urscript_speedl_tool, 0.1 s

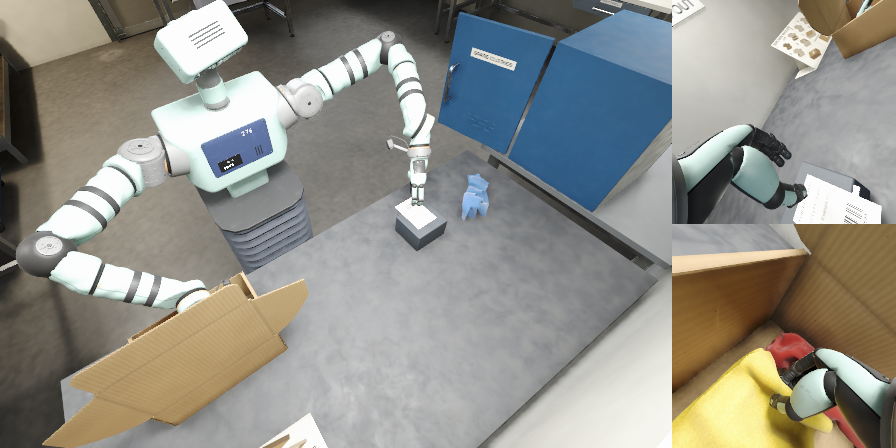R -340 901 318, -6 96 29, 55 27 -79, 2, tips 13 33 103, 18 47 104, 3 48 105. L 174 751 663, 0 100 -9, -3 9 100, 35, tips 13 -16 104, 18 -63 106, 3 -63 106. Base. Camera 925, -6 79 61, 100 7 0

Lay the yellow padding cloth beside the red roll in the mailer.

speedl(in_tool([0.000, 0.000, 0.000, 0.00, 0.00, 0.00]), a=5) # right
rq_move(255) # right
set_thumb([0.009, 0.043, -0.021]) # right
set_index([-0.006, -0.016, -0.008]) # right
set_middle([0.003, -0.019, -0.003]) # right
speedl(in_tool([0.000, 0.000, 0.000, 0.00, 0.00, 0.00]), a=5) # left
rq_move(147) # left
set_thumb([0.000, 0.000, 0.000]) # left
set_index([0.000, 0.000, 0.000]) # left
set_middle([0.000, 0.000, 0.000]) # left
set_base([0.000, 0.000, 0.00])
